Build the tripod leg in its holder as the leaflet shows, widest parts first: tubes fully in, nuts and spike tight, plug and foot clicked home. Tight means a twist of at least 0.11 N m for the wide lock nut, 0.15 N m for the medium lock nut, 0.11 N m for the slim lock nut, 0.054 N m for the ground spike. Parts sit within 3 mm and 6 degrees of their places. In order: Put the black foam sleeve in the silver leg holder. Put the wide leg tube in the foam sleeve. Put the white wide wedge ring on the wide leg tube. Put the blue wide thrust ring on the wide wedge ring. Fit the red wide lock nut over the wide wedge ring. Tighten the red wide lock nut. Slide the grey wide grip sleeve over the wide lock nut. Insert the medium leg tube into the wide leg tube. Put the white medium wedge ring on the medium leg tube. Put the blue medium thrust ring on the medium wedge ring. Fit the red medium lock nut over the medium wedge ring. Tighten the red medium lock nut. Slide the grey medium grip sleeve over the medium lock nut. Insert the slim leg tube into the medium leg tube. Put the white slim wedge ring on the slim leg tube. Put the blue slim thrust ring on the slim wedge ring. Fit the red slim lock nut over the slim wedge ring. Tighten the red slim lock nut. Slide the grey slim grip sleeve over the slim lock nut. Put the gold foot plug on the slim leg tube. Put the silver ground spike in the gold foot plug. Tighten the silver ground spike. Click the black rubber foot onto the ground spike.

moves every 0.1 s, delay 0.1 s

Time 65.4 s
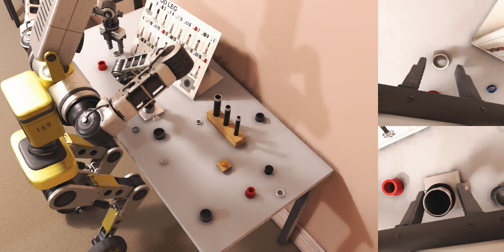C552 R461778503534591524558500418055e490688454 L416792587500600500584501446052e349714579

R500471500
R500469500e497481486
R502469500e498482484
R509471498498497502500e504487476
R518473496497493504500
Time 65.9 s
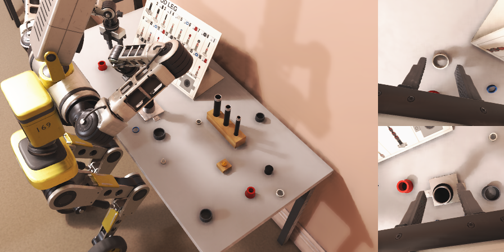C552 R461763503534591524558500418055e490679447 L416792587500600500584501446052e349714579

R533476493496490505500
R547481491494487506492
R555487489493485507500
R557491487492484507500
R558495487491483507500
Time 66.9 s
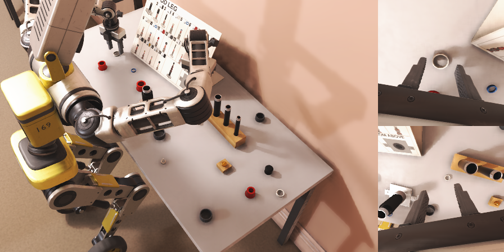C552 R512750492503600508590501457047e503692416 L416792587500600501584501446052e349714579

R531518493495491501500
R514520497497495500500
R504514500
R501506501
Re499496501
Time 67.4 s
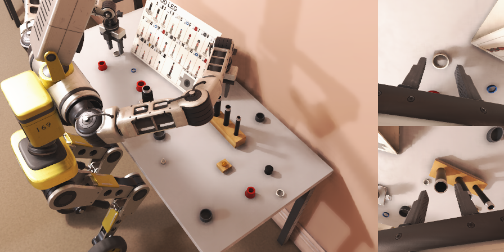C552 R527759488499600500595501469047e505698420 L416792587500600501584501446052e349714579

hold
hold
hold
R500509500
R500520501
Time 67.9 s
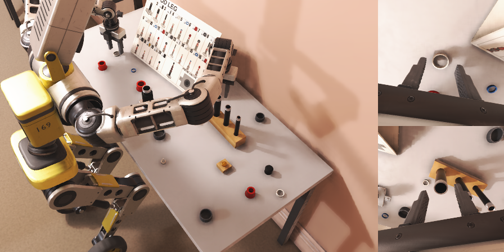C552 R527759488500600500595500469047e505697420 L416792587500600500584501446052e349714579

R500525500
R500522500
R500514500
R500506500500500500460
R500501500500500500460
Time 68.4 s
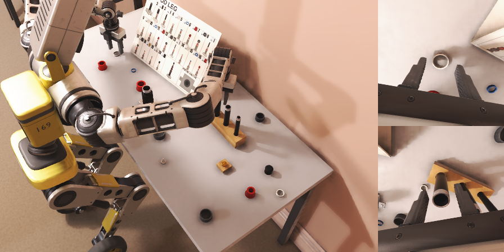C552 R527769488500600500595500469047e506702420 L416792587500600500584501446052e349714579

R500500500500500500460
R500500500500500500490
R500500500500500500490
R500500500500500500490
R500498500
R500489500
R500478500
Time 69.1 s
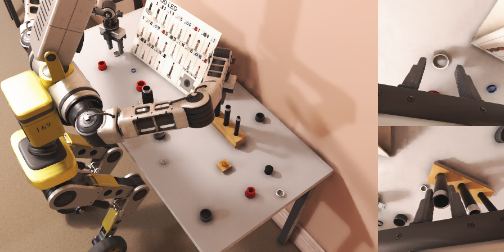C552 R527769488500600500595500469026e506702421 L416792587500600500584501446052e349714579

R500470500
R499465500
R492459502
R483456504
R468458507
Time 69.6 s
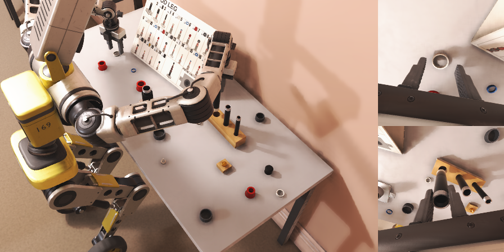C552 R525750489500600500595500469026e504695420 L416792587500600500584501446052e349714579

R455464509e490475502
R447471511
R444476511
R442482512
R440485512
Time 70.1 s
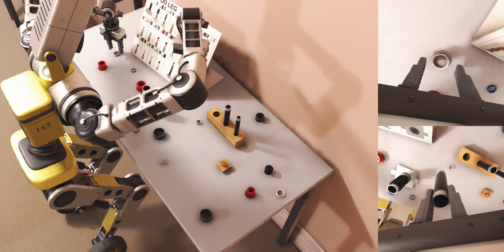C552 R498733494501600500595500469026e499683421 L416792587500600500584501446052e349714579

R440489513
R440493513
R442499512
R448505510e485488523
R465513507
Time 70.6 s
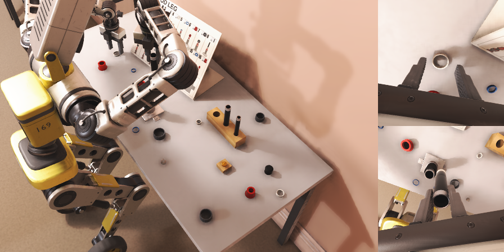C552 R466730501500600500595500469026e493675432 L416792587500600501584501446052e349714579

R483518504
R495513502
R499505500
R500501500
R501501500
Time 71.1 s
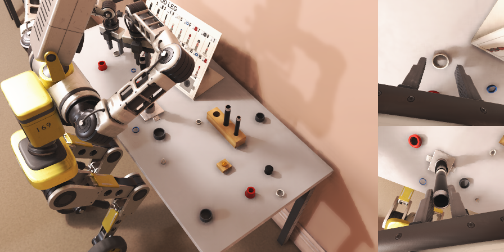C552 R459735502500600500595500469026e490674437 L416792587500600500584501446052e349714579

hold
hold
R500502500
R500504500
R499507500
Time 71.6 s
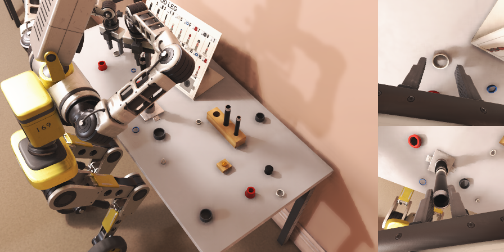C552 R459736502500600500595500469026e491675437 L416792587500600500584501446052e349714579

R499508500
R500505500
hold
R500500500
hold
R500502500
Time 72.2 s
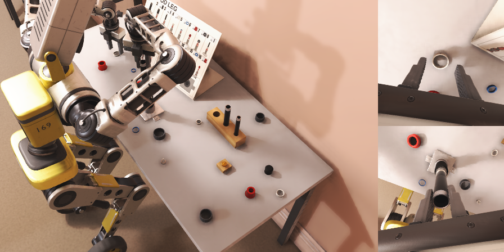C552 R459739502500600500595500469026e491676438 L416792587500600500584501446052e349714579

R500512500
R500524500
R500531500
R500532500
R500530500
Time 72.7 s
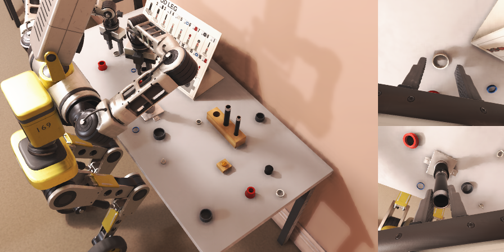C552 R459749502500600500595500469026e493679440 L416792587500600500584501446052e349714579

R500526500
R500516500
R500507500500500500513 L500502500
L500509500
L499516501
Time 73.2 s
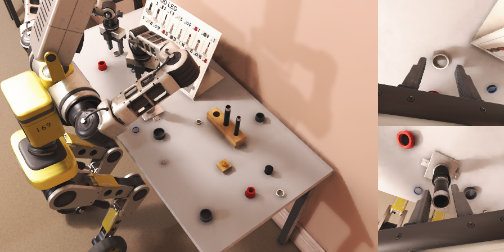C552 R459759502500600500595500469039e494684442 L416792587500600501584501446052e349714579

L500513501
R500498500 L500506500500500500460
R500492500 L501501500500500500460
R500485500 L500500500500500500460
R500478500e496488495 L500499500500500500490
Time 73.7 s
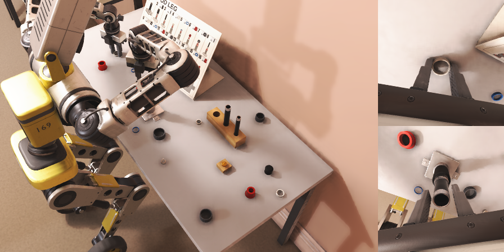C552 R459757502500600500595500469039e494683442 L416797587499600500584501446031e350715580

R502475499500497500500 L500497500500500500490
R509476498499484500500 L501483498500500500490
R518481495497470500500 L502467496
R526486489496458500500 L506453488
R531492484496450499526 L511447479
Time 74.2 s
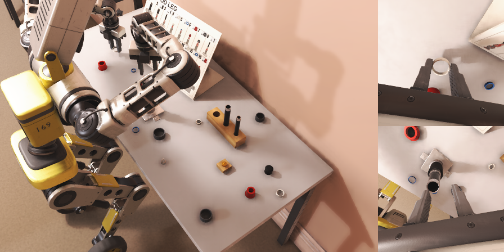C552 R464745501500600498600500500039e494681438 L417787586500600501584501446031e348714579

R531500480496447499500e512513479 L516449469
R527507477496446498500e511513478 L519454461e518481503
R519513475497446497500e510514477 L522460456
R513517475498446496500e509515476 L524464453
R507521477498447496500e508516477 L525469450
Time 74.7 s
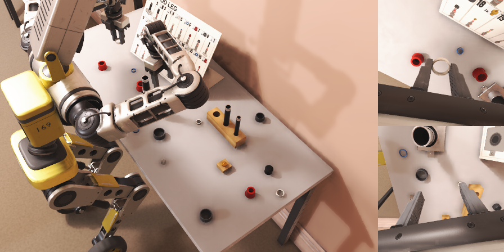C552 R477746490507600495562500578065e501688426 L426763569500600501584501446031e355705580

R502522479498447496500e508517477 L526472448
R499524480499446496500e506517476 L526476447
R496525482501446496500e504517474 L527479447
R494527484501447496500e504519472 L527481446
R492528485502447497500e501520471 L528483445
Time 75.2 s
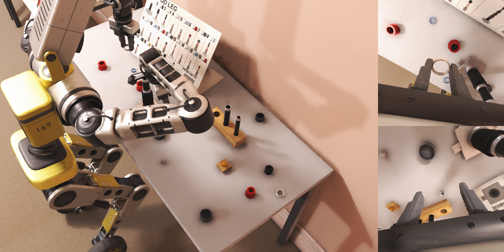C552 R478760478516598508458500591065e505697413 L441748538499600501584501446031e378692577

R490529487503447497500 L528487444
R489531488503447498500 L528490444
R489534490503446499500 L527497447e546487468
R490535491504448499500 L525505453e540492468
R492533494504460499500 L516514469
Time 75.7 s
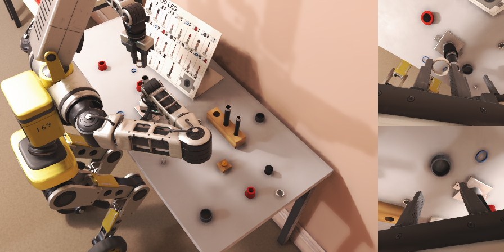C552 R473778471503597525401499513065e504710397 L456743508499600501584501446031e405682563

R496528497502473500500 L508519485
R499517500501486500500 L503514496
R499507500 L500506500
hold
L500500501
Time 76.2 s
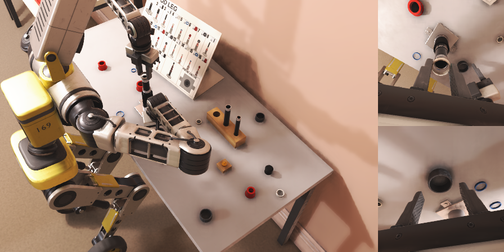C552 R471788470494596527402500478065e503716392 L459749502499600500584501446031e414683557

hold
hold
L501502500493500505500
L501504500486500509500
L501505501488500507500
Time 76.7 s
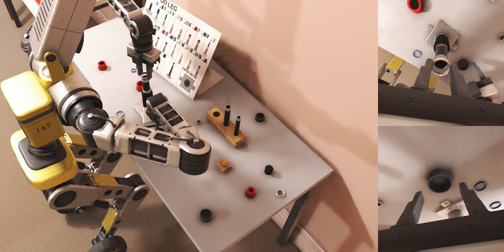C552 R471788470494596527402500479065e503716392 L459749502495600493584501446031e414685558

L500504500495500503500
L499502499
L499502498502500499500
L499502499508500495500
L499502500514500491500
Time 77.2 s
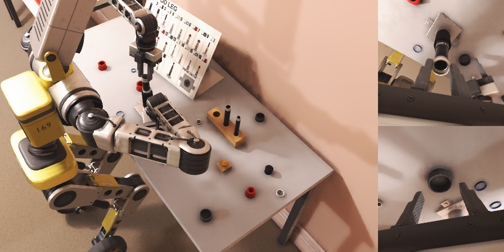C552 R471788470494596527402500479065e503716392 L459751502491599486584501446031e414689560

L500501500511500493500
L501501500
L501501501
L500501501500500500500
hold
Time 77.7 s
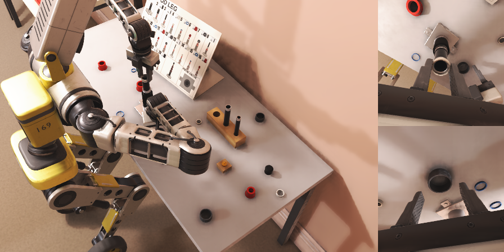C552 R471788470494596527402500479065e503716392 L459752502499600500584501446031e415685557

hold
L500512500
L500524500e505507500
L500529499
L499526499
L500517500
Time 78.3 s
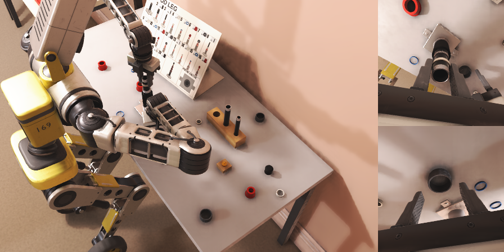C552 R471788470494596527402500479065e503716392 L459760502499600500584501446031e417688557

L500506500500500499513
L500501500
L500500501500500500500
hold
hold
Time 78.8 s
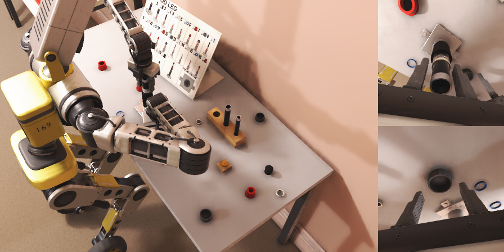C552 R471788470494596527402500479065e503716392 L459765502500600501584500446044e418690557

hold
L500498500
L500487500
L501475500
L500466500
L499463499
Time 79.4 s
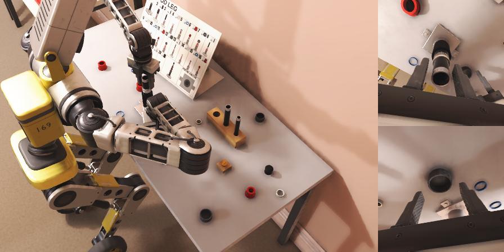C552 R471788470494596527402500479065e503716392 L459759502500600500584500446044e416687557

L492467498e489483499
L484476497500500500508e487484501
L473492494
L465509492
L462527492
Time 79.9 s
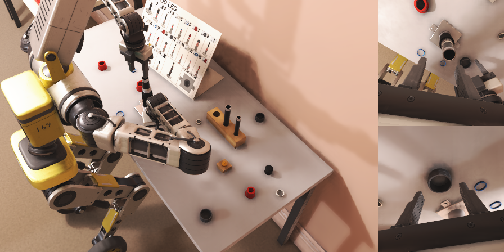C552 R471788470494596527402500479065e503716392 L452745500500600500584500446052e410680558

L463542492
L468553493e510513501
L474558495e517517496
L481560496
L487559497
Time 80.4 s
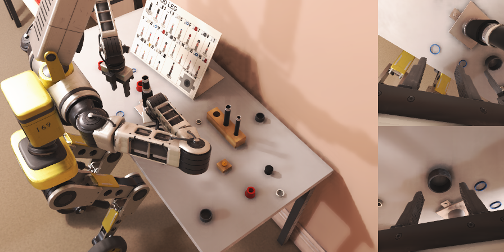C552 R471788470494596527402500479065e503716392 L435768497500600501584500446052e413685559

L492551498
L496539499
L499522500
L500508500
L501501500
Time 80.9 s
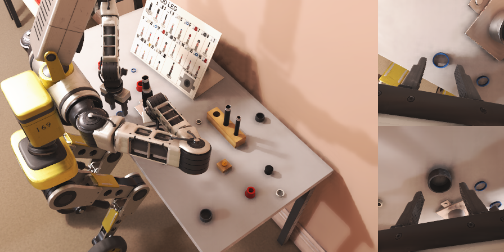C552 R471788470494596527402500479065e503716392 L430792496500600500584501446052e423700557

hold
hold
hold
L500507501
L499513501
L499511500
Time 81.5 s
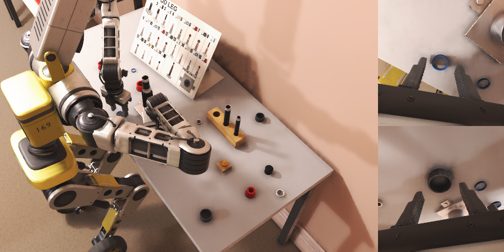C552 R471788470494596527402500479065e503716392 L431795496500600500584500446052e423701557

L500505500500500500460
L500501500500500500460
L500500500500500500466
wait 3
L500497500
L500485500e496485500
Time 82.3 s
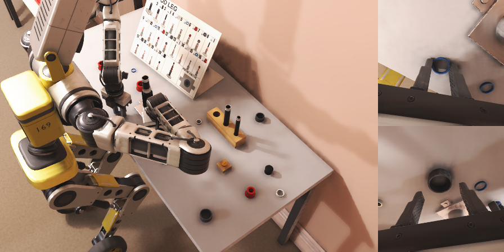C552 R471788470494596527402500479065e503716392 L430797496500600500584500446031e424703556

L501469501
L505454501
L508445502
L512442502
L516442503
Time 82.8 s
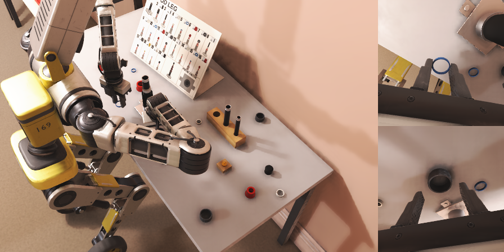C552 R471788470494596527402500479065e503716392 L432778496500600500584500446031e417690558

L522444505
L527447506e487482498
L534453507e495486494
L538461508e503492492
L537478508e509499492
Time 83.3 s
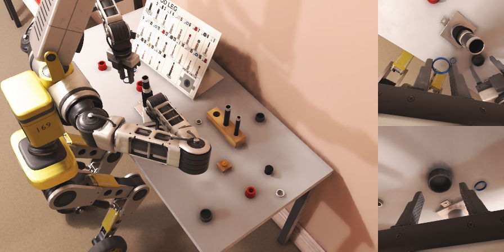C552 R471788470494596527402500479065e503716392 L445748499500600500584500446031e408679559

L532496507
L521512504
L511520502
L504515501
L501506500
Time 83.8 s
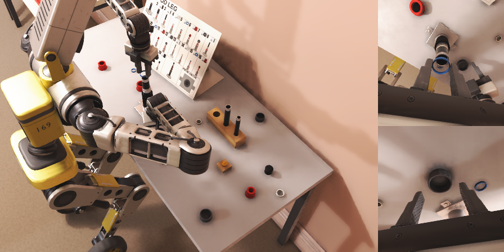C552 R471788470494596527402500479065e503716392 L459747502499600500584501446031e413682556

hold
L500501500
hold
hold
L500501501493500505500
L500503501486500509500
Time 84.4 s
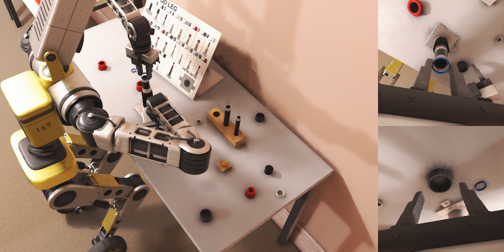C552 R471788470494596527402500479065e503716392 L459749502500600500584500446031e414682557

L501505501488500507500
L500504499495500503500
L499502498
L499502498502500499500
L499502499508500495500
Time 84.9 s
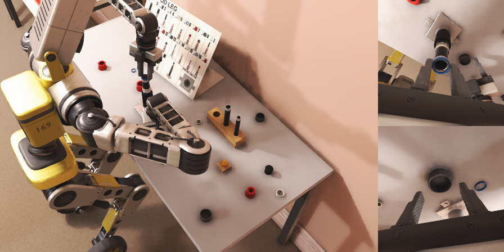C552 R471788470494596527402500479065e503716392 L459751502490599486584500446031e414689561

L500501500513500492500
L500501500510500493500e501484489
L500502501505500497500
hold
hold
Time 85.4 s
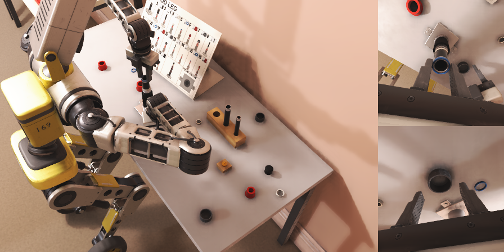C552 R471788470494596527402500479065e503716392 L459752502500600500584501446031e414683556

hold
L500511500
L500521500
L500525500
L500521499
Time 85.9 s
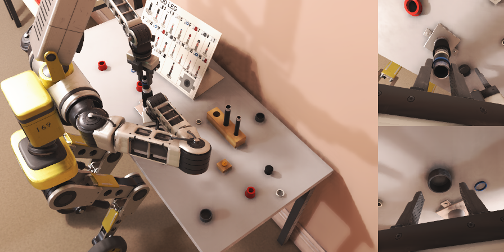C552 R471788470494596527402500479065e503716392 L459757502499600501584501446031e416685557

L500514500
L500505500500500500513
L500501500
hold
hold
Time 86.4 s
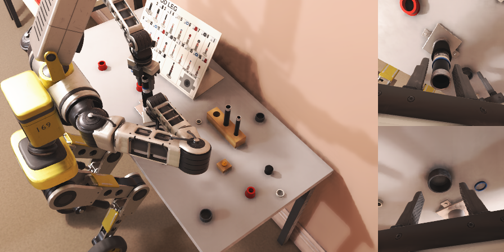C552 R471788470494596527402500479065e503716392 L459762502499600501584501446044e418688557

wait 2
L500498500
L500489500
L500478501
L500470500
L500467501500499500500e490484498
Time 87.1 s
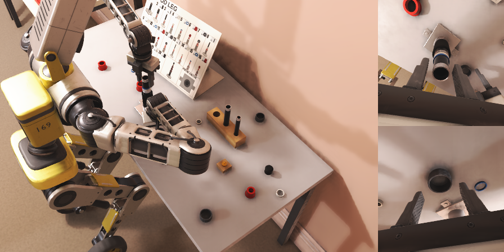C552 R471788470494596527402500479065e503716392 L459756502499600501584501446044e416686557

L498470507500492500500e486484501
L495476516500483500516e481487507
L491488528500476500500e476493515
L488503536500470500500e472499520
L487520541500462500500e472505521
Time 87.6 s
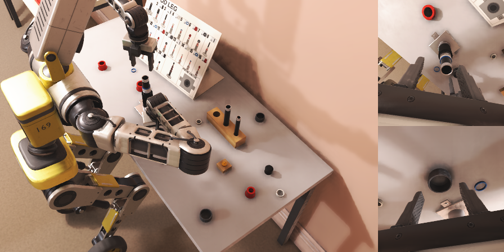C552 R471788470494596527402500479065e503716392 L456744511500600500596500471060e407679560

L488535541500455500500e475510520
L489546536500452500500e483514516
L490552529500452500500e492516512
L493556521500453500500e500517509
L495557515500457500500
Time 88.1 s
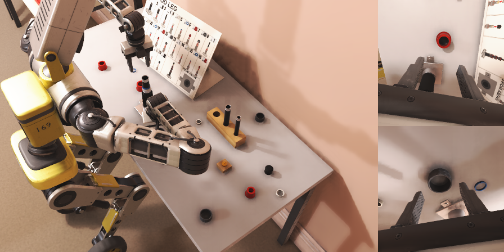C552 R471788470494596527402500479065e503716392 L450767530500600499584501553060e396685569

L497550509501468500500
L499538504501480500500
L499521501500490500500e504517504
L500507500e499513505
L500501500e498506503
